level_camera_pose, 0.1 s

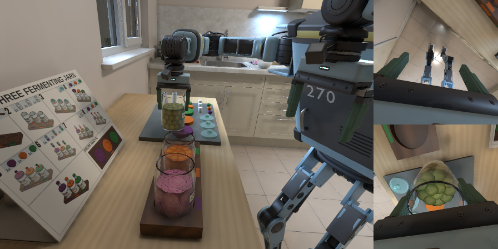R -38 254 718, 0 100 0, -100 0 3, 90. L 267 152 377, 0 100 0, -37 0 93, 110. Base. Camera 396, 2 41 91, 100 -5 0
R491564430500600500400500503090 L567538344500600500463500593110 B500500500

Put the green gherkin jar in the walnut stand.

R494563416500600500400500503080
